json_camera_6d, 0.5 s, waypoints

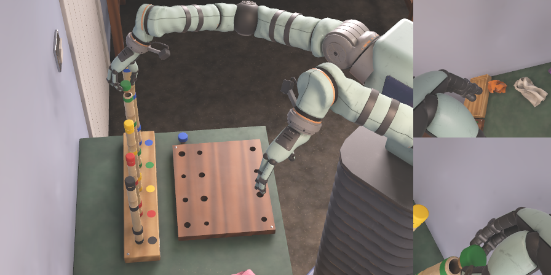R -218 -143 1813, 1 64 77, -91 33 -26, 21, tips 13 21 104, 21 55 105, 5 55 105. L 137 68 1336, 1 64 77, 69 -56 46, 81, tips 13 10 103, 18 -89 104, 3 -90 105. Base. Camera 1668, -1 -64 -77
{"right": {"position": [-0.218, -0.143, 1.813], "rotation": [0.416, 0.695, -0.586, -0.909, 0.328, -0.257], "gripper": 0.021, "thumb": [0.013, 0.021, 0.104], "index": [0.021, 0.055, 0.105], "middle": [0.005, 0.055, 0.105]}, "left": {"position": [0.137, 0.068, 1.336], "rotation": [-0.726, -0.523, 0.446, 0.687, -0.561, 0.462], "gripper": 0.081, "thumb": [0.013, 0.010, 0.103], "index": [0.018, -0.089, 0.104], "middle": [0.003, -0.090, 0.105]}, "base": [0.000, 0.000, 0.000]}

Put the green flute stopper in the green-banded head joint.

{"right": {"position": [-0.217, -0.142, 1.815], "rotation": [0.416, 0.696, -0.585, -0.909, 0.326, -0.258], "gripper": 0.006, "thumb": [0.015, 0.037, 0.100], "index": [0.019, 0.047, 0.104], "middle": [0.005, 0.049, 0.103]}, "left": {"position": [0.137, 0.068, 1.336], "rotation": [-0.726, -0.523, 0.446, 0.687, -0.561, 0.462], "gripper": 0.081, "thumb": [0.013, 0.010, 0.103], "index": [0.018, -0.089, 0.104], "middle": [0.003, -0.090, 0.105]}, "base": [0.000, 0.000, 0.000]}
